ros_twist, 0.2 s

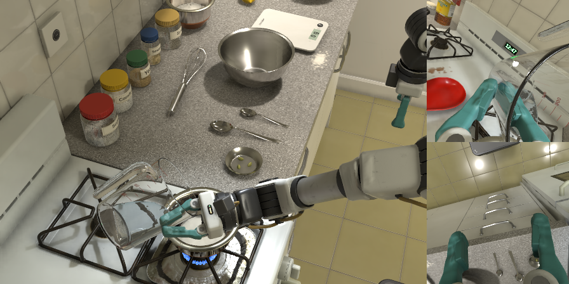R 339 -33 206, 0 0 -100, 0 100 0, 72. L 679 392 185, 82 57 -7, 57 -79 23, 2. Camera 405 854 939, 26 -65 -72, -93 -36 -1

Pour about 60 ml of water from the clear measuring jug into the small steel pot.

right_twist: {linear: {x: 0.000, y: 0.000, z: 0.000}, angular: {x: 0.00, y: 0.00, z: 0.00}}
right_gripper: {position: 0.072}
left_twist: {linear: {x: -0.010, y: -0.003, z: 0.008}, angular: {x: 0.23, y: -0.29, z: 0.09}}
left_gripper: {position: 0.000}
